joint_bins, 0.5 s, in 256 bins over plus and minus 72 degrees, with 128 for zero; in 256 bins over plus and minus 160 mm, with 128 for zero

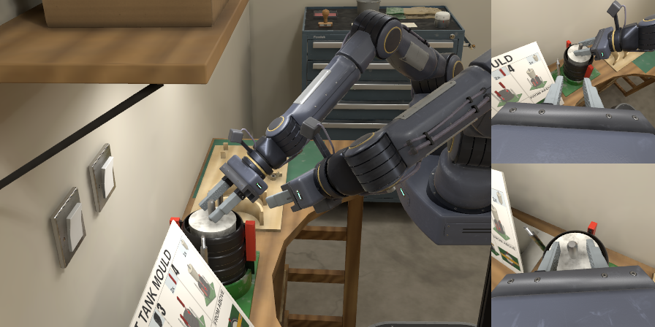R joints -53 75 -20 63 115 -10 78, 619 276 998, 72 39 -58, 48 -88 0, 45. L joints 81 21 45 87 28 63 81, 468 445 1129, 61 -55 -57, -67 -74 0, 34. Torso joints 573. Base. Camera 464 1363 1662, 6 -89 -45, -100 -5 -3

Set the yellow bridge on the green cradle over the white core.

119 111 121 150 124 134 134 105 128 128 128 128 128 128 128 79 128 128 128 128
